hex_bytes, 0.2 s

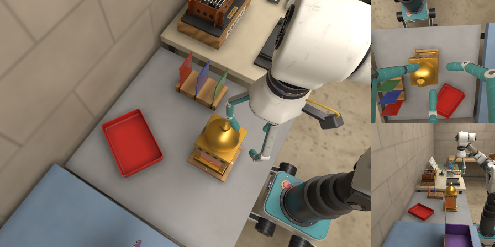R 138 501 193, 0 100 0, -89 0 -45, 58, tips 0 -36 200, 30 17 200, -30 17 200. Base. Camera 872, 0 92 40, 100 0 0

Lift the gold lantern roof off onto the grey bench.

7B88018407FF8038FDABC800800800800800800800800800800800800
